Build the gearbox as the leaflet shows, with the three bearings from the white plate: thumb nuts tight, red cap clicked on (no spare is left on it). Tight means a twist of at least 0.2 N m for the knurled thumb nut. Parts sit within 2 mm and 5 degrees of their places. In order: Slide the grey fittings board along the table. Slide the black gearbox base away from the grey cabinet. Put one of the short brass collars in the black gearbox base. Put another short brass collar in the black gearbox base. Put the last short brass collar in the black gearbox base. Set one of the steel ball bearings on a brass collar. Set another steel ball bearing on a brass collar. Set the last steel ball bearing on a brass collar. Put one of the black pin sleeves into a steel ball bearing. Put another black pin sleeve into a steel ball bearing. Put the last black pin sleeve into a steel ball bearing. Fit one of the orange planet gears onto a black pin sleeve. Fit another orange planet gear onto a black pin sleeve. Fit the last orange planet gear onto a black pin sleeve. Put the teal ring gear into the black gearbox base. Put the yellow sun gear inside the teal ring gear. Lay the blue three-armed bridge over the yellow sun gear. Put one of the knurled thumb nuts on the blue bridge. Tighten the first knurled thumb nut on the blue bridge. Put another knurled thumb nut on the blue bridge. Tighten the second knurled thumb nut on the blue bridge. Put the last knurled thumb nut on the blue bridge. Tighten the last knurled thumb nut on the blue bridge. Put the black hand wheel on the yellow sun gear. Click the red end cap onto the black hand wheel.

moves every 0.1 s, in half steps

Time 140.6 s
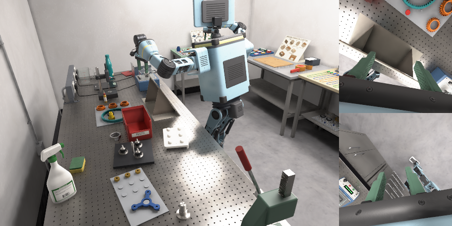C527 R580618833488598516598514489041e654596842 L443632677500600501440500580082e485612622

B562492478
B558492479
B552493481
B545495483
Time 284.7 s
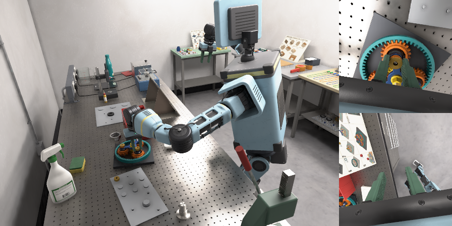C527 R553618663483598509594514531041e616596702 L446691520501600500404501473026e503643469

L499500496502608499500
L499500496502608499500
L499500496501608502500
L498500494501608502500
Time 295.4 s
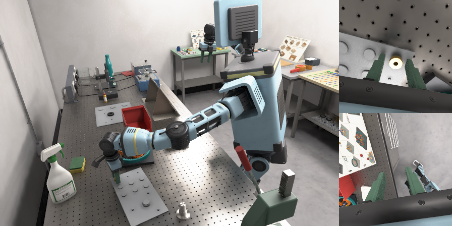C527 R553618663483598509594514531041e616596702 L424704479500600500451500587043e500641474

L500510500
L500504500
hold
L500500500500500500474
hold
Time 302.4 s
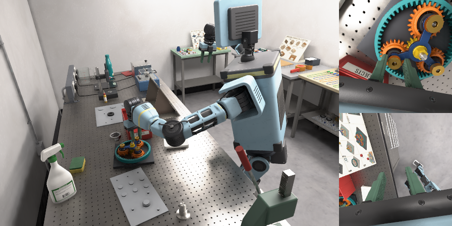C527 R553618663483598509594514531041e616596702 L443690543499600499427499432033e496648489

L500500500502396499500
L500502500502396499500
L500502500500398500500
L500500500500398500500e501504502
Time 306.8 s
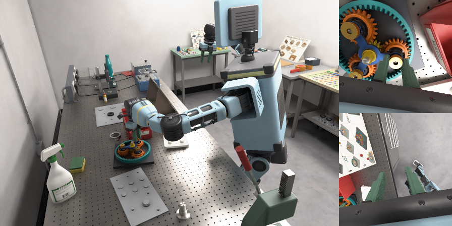C527 R553618663483598509594514531041e616596702 L443691543500600500554500584026e494638486

L496500499499522503500
hold
hold
L500500500500500500500
hold
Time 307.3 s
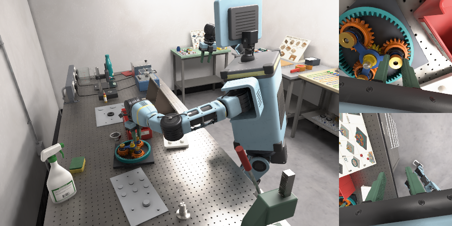C527 R553618663483598509594514531041e616596702 L443691543500600500563500578026e494638485

hold
hold
L497500499500494500510
L496500499499482503507
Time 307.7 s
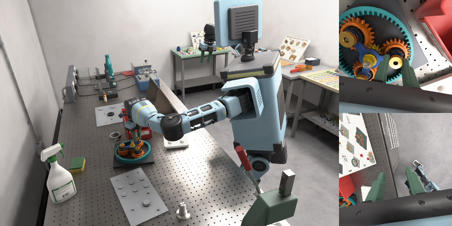C527 R553618663483598509594514531041e616596702 L443691543500600500560500580026e494638485

L496500499499446503500
L496500499501410502500
L496500499500392500500
L497500499500390500500
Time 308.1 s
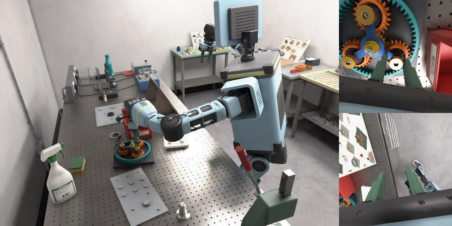C527 R553618663483598509594514531041e616596702 L443691543500600499498501600033e494639486

L500500500501392502500
L501500502503392501500
L500500500502392499500
L500500500502392499500
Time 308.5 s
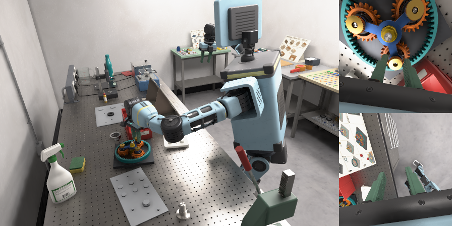C527 R553618663483598509594514531041e616596702 L443691543500600500425500566033e495640486

L500500500500392500500
L500500500500392500500
L500500500502392499500
L500500500502392499500
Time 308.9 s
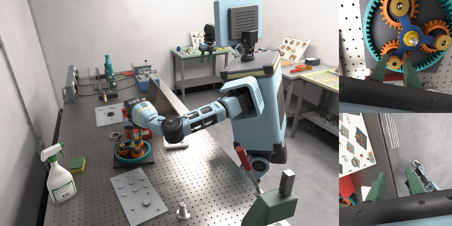C527 R553618663483598509594514531041e616596702 L443690543500600500400500490033e495642487

L500500500500392500500
L500500500500392500500
L502500499500392500500
L500500500500392500500
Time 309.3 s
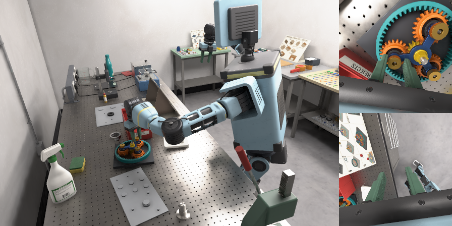C527 R553618663483598509594514531041e616596702 L443690543500600500439500421033e495644487

L500500500501392502500
L500500500501392502500
L500502500500392500500
L500500500502392499500
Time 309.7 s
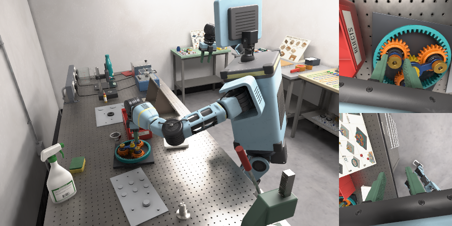C527 R553618663483598509594514531041e616596702 L443691543499600499517500401033e496646488

L500500500502392499500
L500500500500392500500
L500500500500392500500
L500500500502392499500
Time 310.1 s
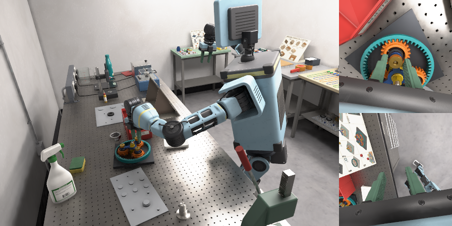C527 R553618663483598509594514531041e616596702 L443690543499600500584501445033e496648489

L500502500502392499500
L500502500500392500500
L500500500500392500500
L500500500500400500483
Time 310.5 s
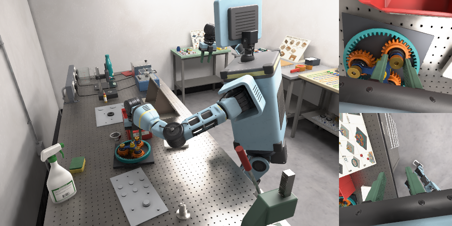C527 R553618663483598509594514531041e616596702 L443691543499600500597501523033e497651490

L502500499500444500500
L500500500500496500500
L497500499500550500500
L497500499500590500500
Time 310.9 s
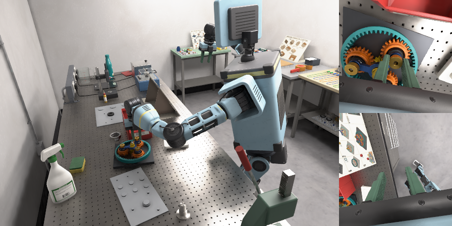C527 R553618663483598509594514531041e616596702 L443691543500600500599500513026e497652490

L497500499500606500500
L498500501498608501500
L498500501498608501500
L500500500500608500500
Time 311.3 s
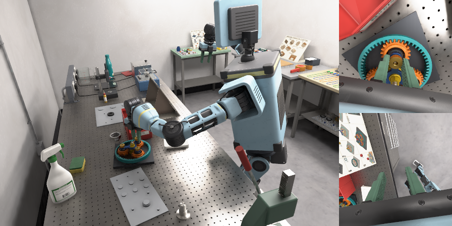C527 R553618663483598509594514531041e616596702 L443691543500600500577500437026e496649489

L500500500500608500500
L500500500498608501500
L499500498498610501500
L501500497498610501500
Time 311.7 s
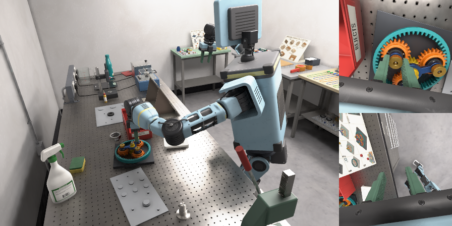C527 R553618663483598509594514531041e616596702 L443691543499600500506500400026e495646488

L501500497498608501500
L501500497498608501500
L501500497498608501500
L501500496498608501500
